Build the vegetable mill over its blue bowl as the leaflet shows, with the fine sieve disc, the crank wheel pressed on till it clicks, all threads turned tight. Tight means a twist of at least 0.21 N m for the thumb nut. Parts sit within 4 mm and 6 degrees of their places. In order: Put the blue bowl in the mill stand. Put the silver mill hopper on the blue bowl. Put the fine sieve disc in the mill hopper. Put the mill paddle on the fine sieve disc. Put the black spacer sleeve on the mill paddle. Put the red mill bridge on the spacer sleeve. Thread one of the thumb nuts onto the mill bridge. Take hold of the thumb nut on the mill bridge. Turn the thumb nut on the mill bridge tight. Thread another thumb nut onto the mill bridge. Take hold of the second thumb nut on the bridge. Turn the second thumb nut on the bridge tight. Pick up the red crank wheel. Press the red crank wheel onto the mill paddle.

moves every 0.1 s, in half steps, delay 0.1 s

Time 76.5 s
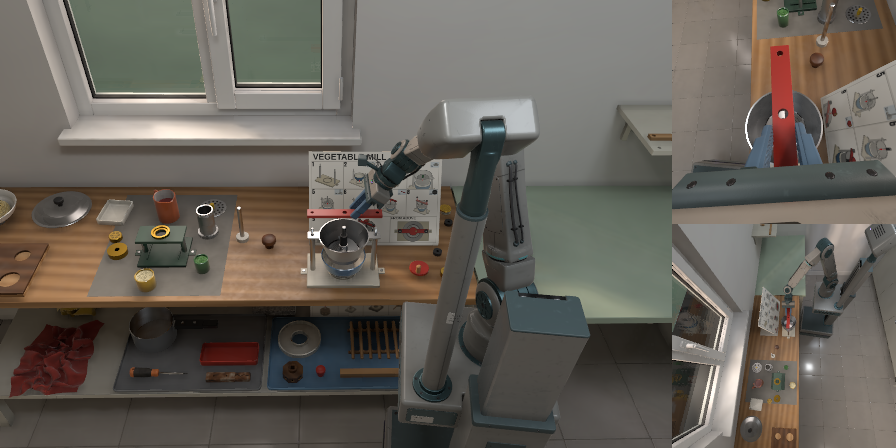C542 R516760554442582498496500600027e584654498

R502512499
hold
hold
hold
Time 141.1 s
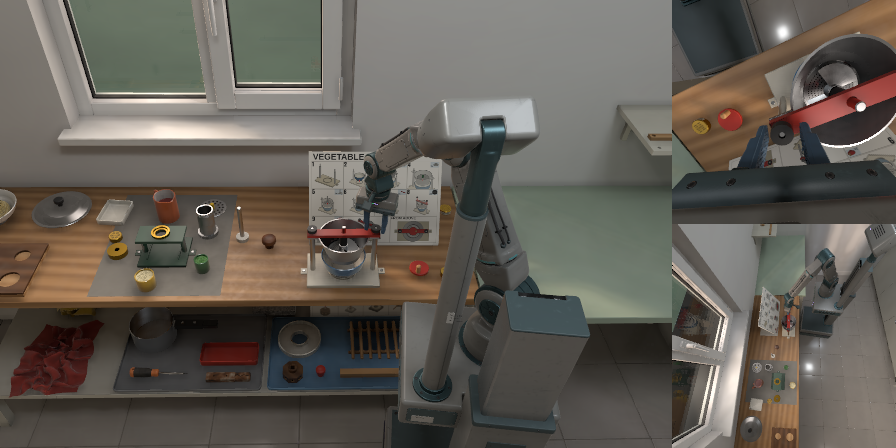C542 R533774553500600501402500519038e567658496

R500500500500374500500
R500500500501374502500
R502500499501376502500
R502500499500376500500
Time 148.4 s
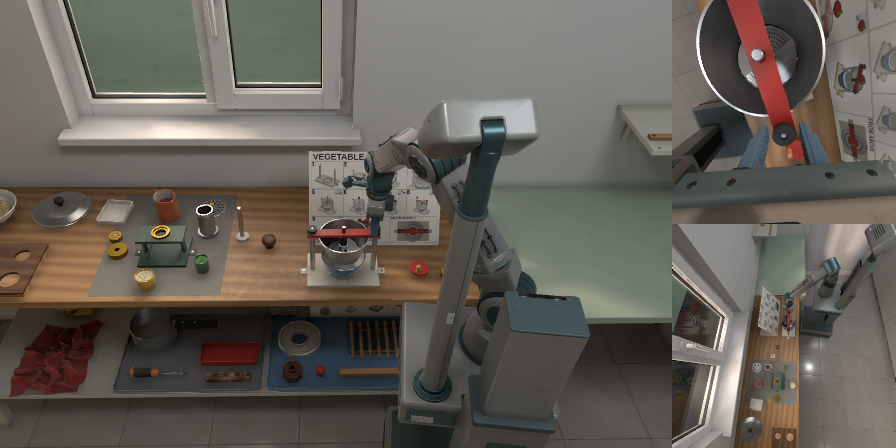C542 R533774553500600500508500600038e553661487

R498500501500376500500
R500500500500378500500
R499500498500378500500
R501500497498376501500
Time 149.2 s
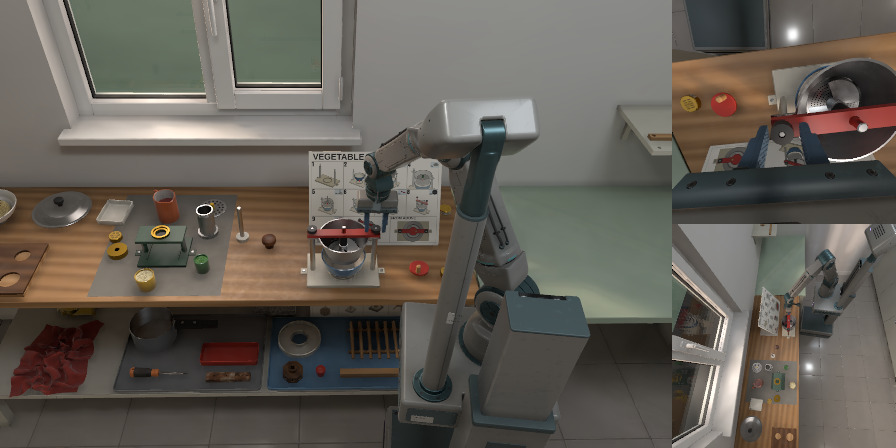C542 R533774553500600501400500491038e566658495

R502500499500378500500
R500500500500378500500
R500498500500376500500e521500516
R500500500500376500500
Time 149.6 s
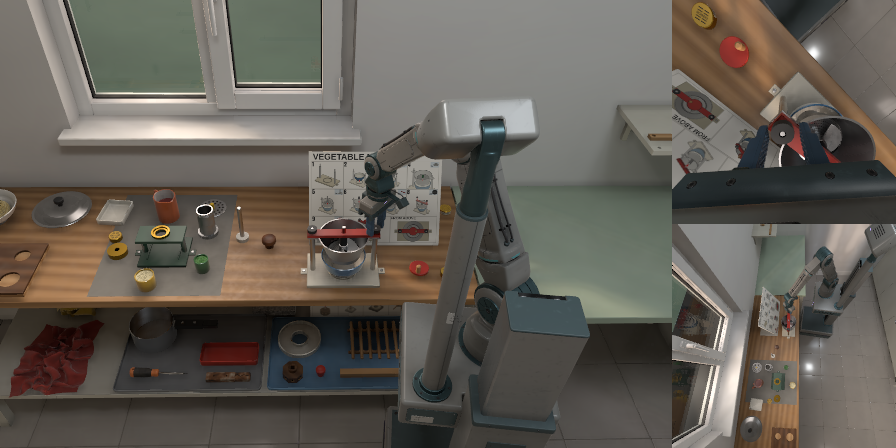C542 R533774553500600501442500418038e571658499

R500500500498376501500
R502500499498376501500
R502500499501376502500
R502500499501378502500
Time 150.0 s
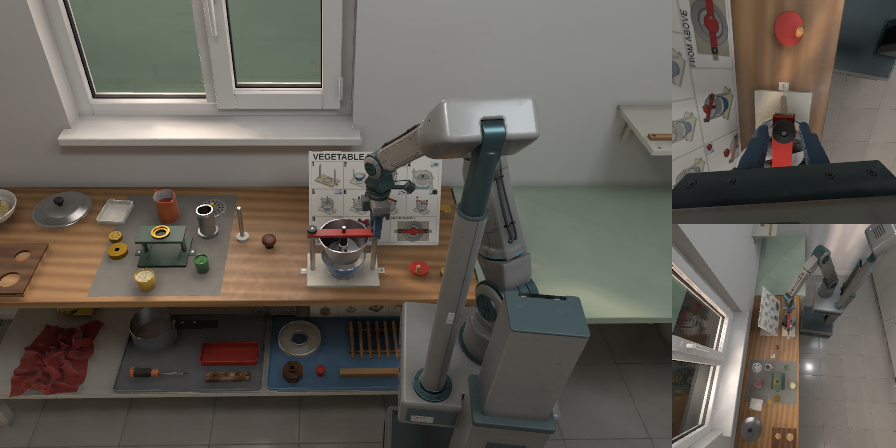C542 R533774553500600499525499403038e576658502

R500500500501378502500
R501500502500376500500e521506516
R500500500500378500500
R500500500500386500500
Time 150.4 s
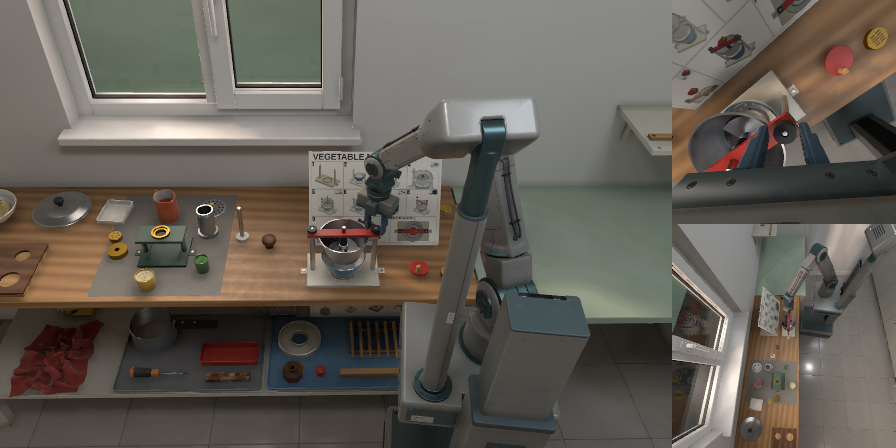C542 R533774553500600500590500457038e581659506

R500500500501398502500
R500500500501422502500
R500500500500446500462
R500500500500472500500
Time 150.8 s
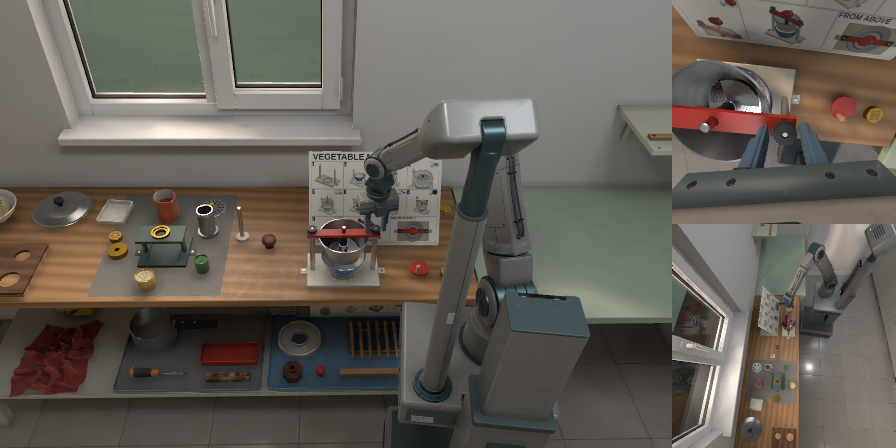C542 R533774553500600500597500526038e585661510

hold
hold
hold
hold
R498500501500526500500
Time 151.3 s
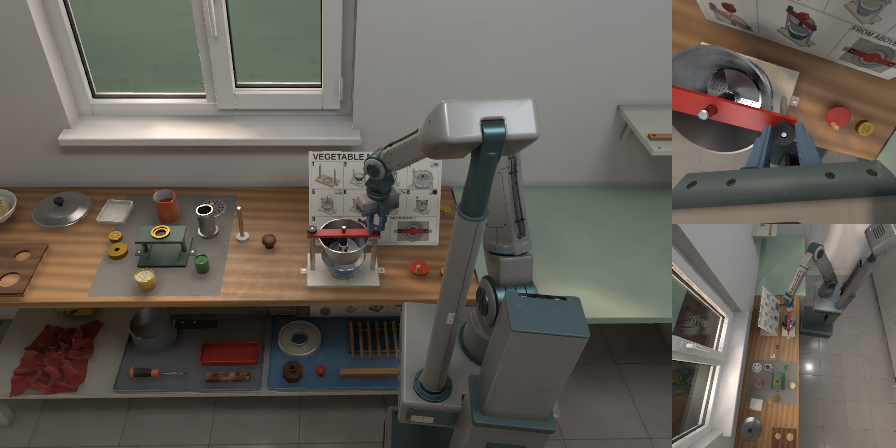C542 R533774553501600500593499538027e586661510

R498500501500556500500
R497500499500590500500
R497500499500612500500
R497500499500624500500
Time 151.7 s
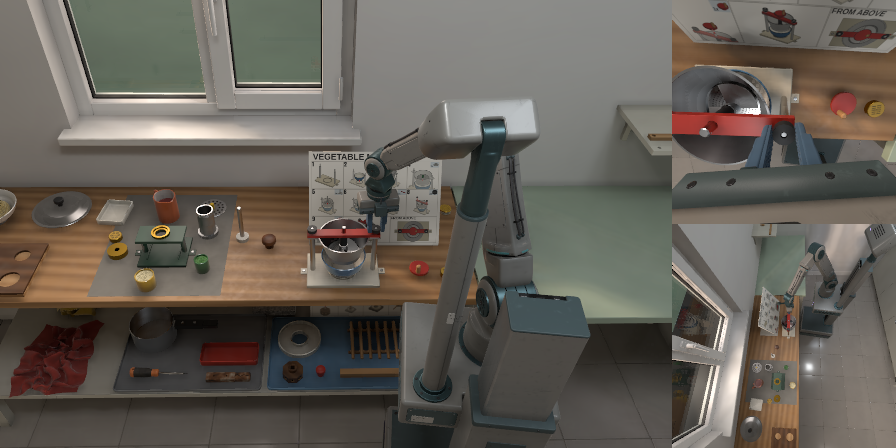C542 R533774553500600500600500505027e584660509

R497500499500626500500
R497500499500626500500
R497500499500626500500e467494478
R497500499499628498500
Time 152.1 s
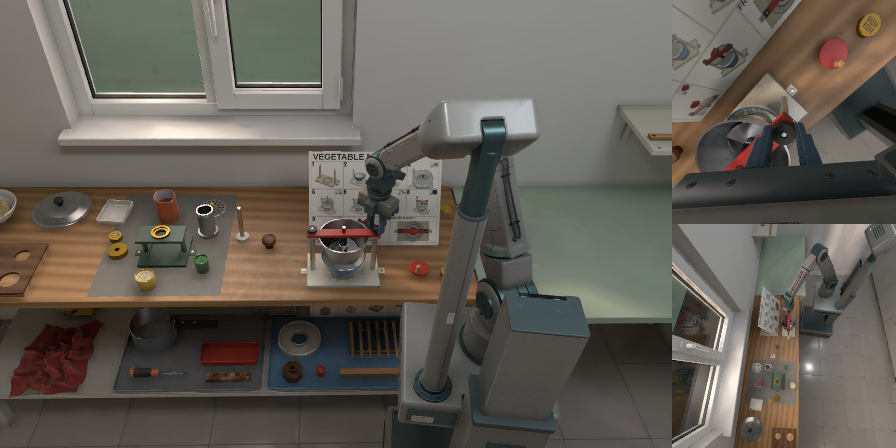C542 R533774553500600500569500428027e579659505

R497500499499628498500
R497500499500626500500
R496500499500626500500
R496500499500626500500
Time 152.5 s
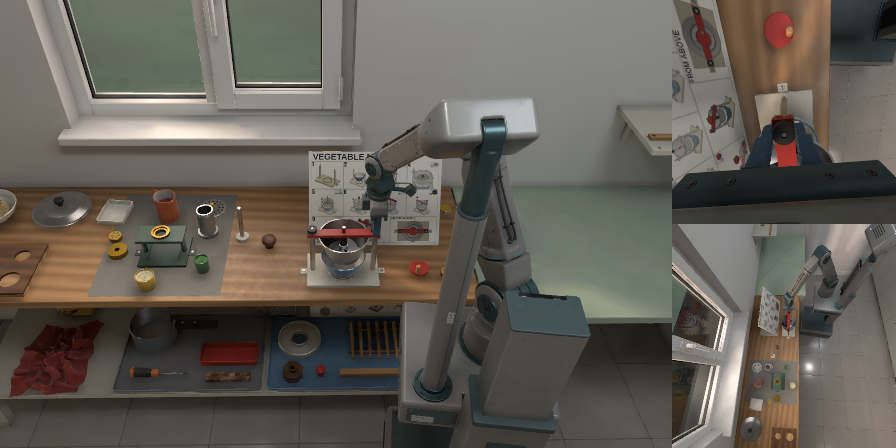C542 R534774553500600500489500401027e574658500

R496500499500626500500
R496500499500626500500
R496500499500628500500
R496500499500628500500
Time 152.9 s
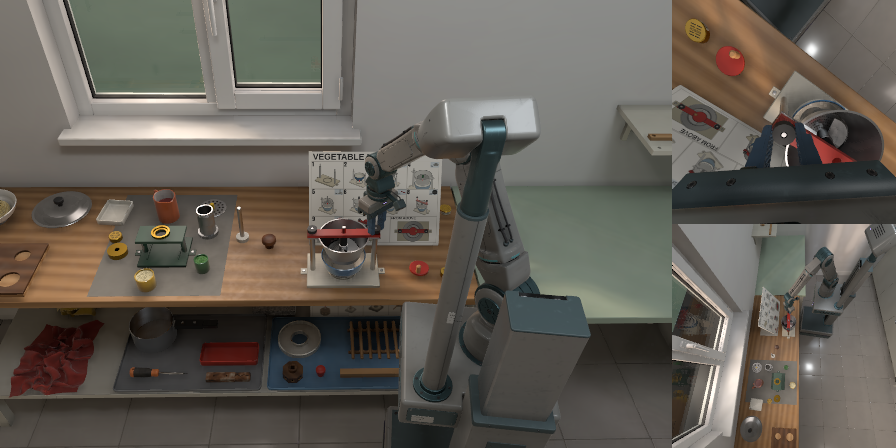C542 R534774553500600500417500444027e569658497

R496500499500626500500e467504478
R496500501500626500500
R496500501500626500500
R496500501500626500500
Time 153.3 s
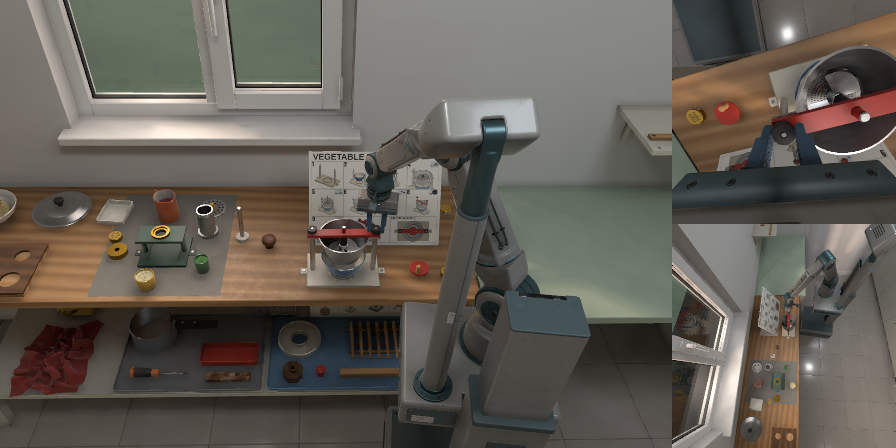C542 R534774553500600500404500527027e563659493

R496500501500626500500
R496500501499628498500
R496500501499628498500
R496500501500626500500
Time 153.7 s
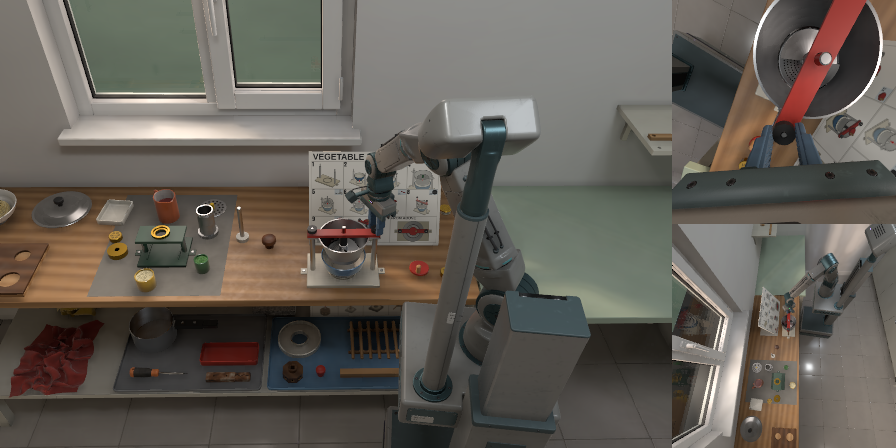C542 R534775553500600500459500591027e558660490

R496500501500626500500
R496500501500626500500e460516476
R498500501500626500500
R500500500500618500500
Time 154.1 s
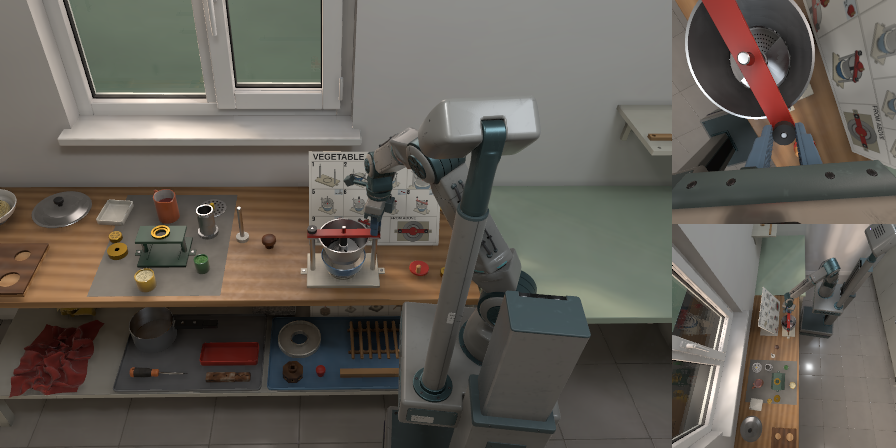C542 R533775553500600500542500591027e551662486

R502500499500606500500
R501500497500584500500e465520480
R499500498500560500500e460524478
R499500498500532500500
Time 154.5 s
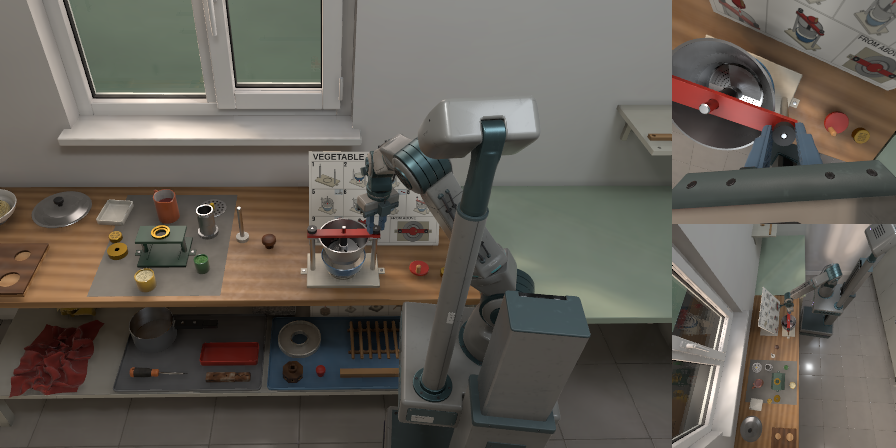C542 R534774553500600500591500541028e544666482

hold
hold
R499500498498502501515
hold
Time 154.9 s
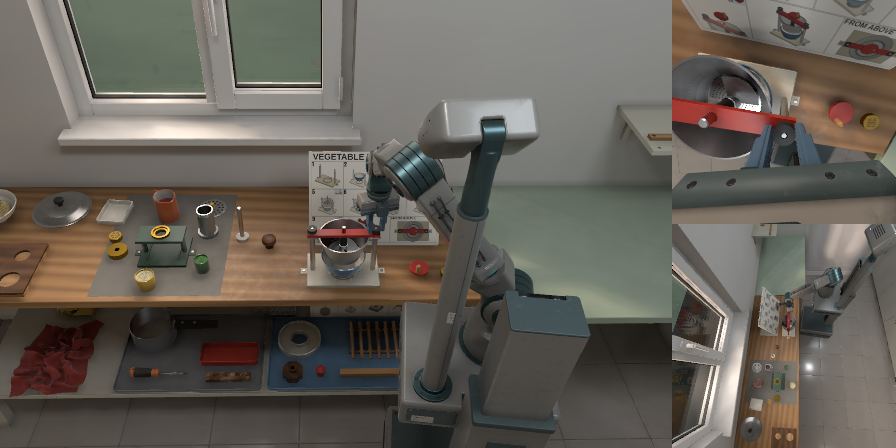C542 R534774553500600500596500528027e541668480

hold
hold
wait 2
R500484500e492504488
R503470501500498500500e490502478
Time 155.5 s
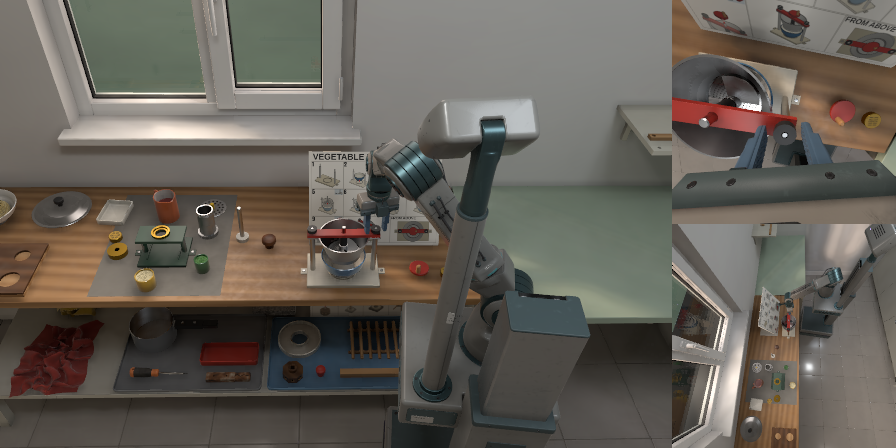C542 R533774553500600499596500527042e541668480

R515462499502490499500
R534468499502476499503
R556484497500454500500
R567502497500434500508
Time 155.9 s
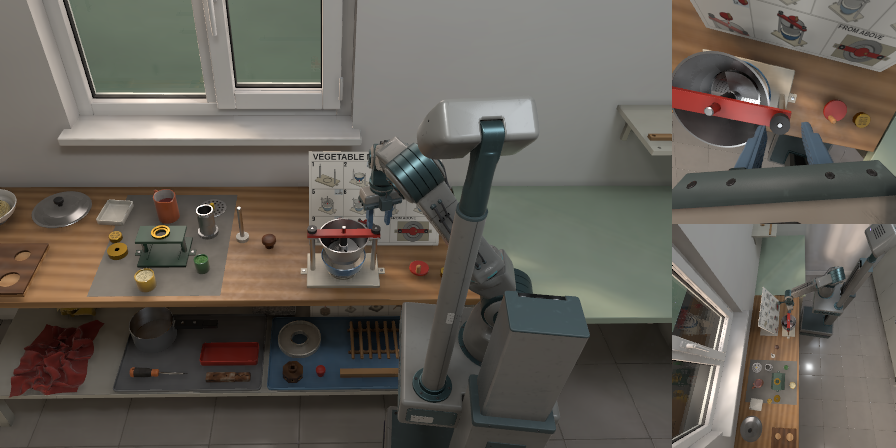C542 R536768553500600500594500534045e542666477

R569514497500422500500
R565516498500420500509
R561520498500418500500
R556524497500418500509
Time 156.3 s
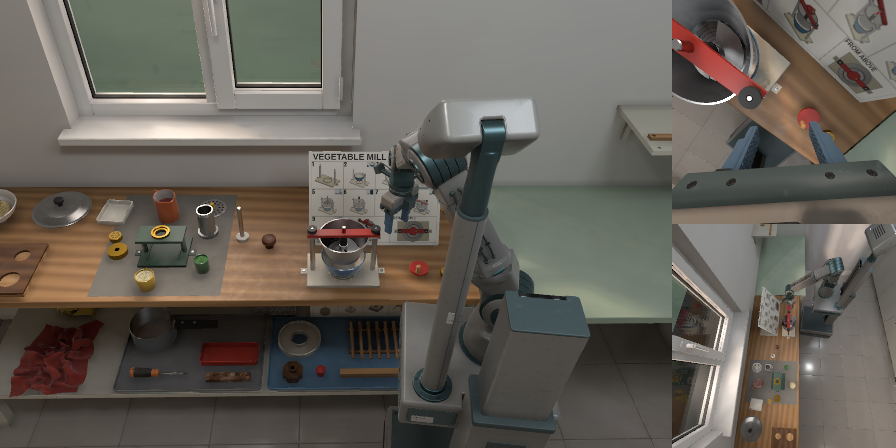C542 R550770552500600500566500575062e553660481

R552528496500418500500
R548534498500418500508
R544542499500418500500
R540550499500418500505
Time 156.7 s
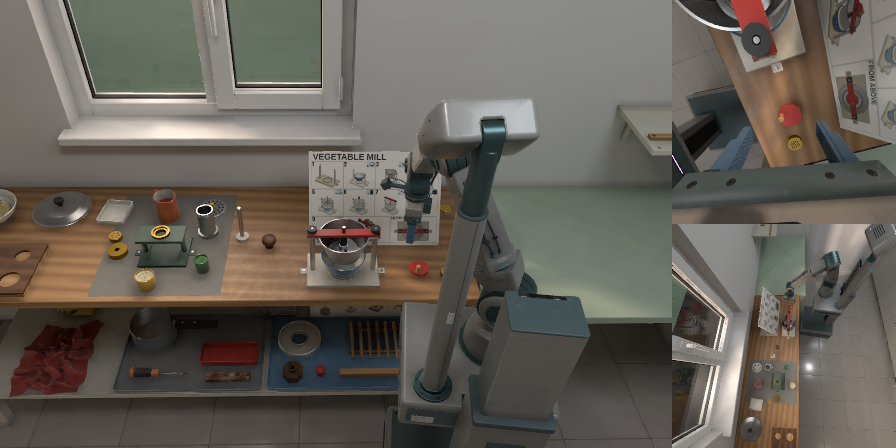C542 R560776552500600500514500599079e561657487

R535558498500418500500
R529566498500422500500
R521570499500440500500
R513568500501460502500
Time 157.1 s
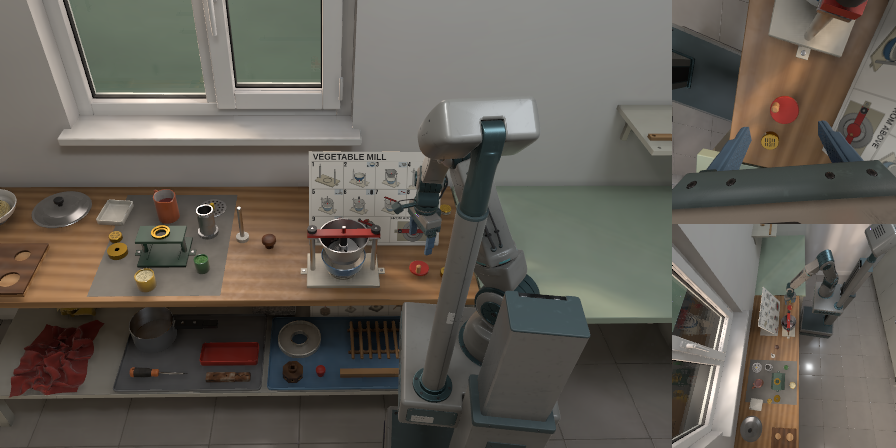C542 R568787551501600500458501591084e565659497

R506554498501480502500
R504536499
R500516500
hold
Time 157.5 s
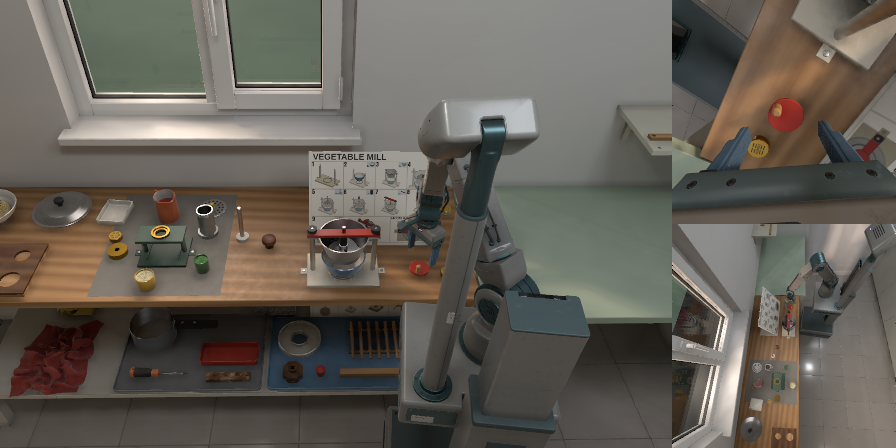C542 R569799551500600500442500581084e566664506

hold
hold
R501512502500502500500
R501528504500506500500
R501544504500510500500
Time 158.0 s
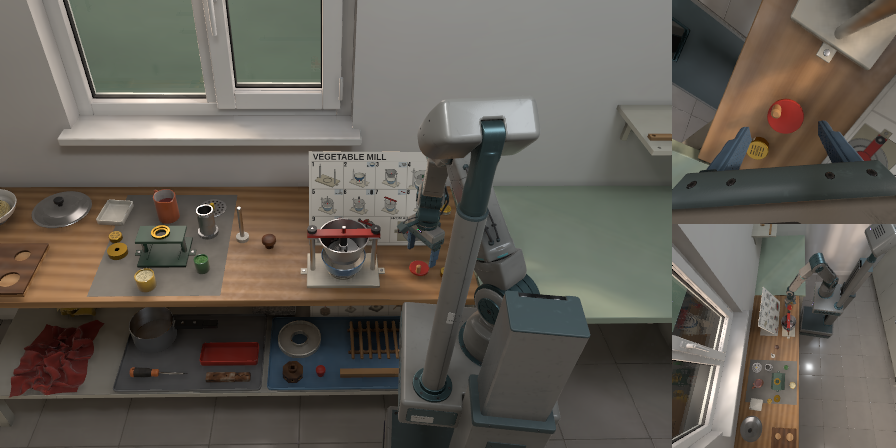C542 R569800551500600500442500582084e566665507

R501552504500510500500
R499550503
R499542503
R500530500
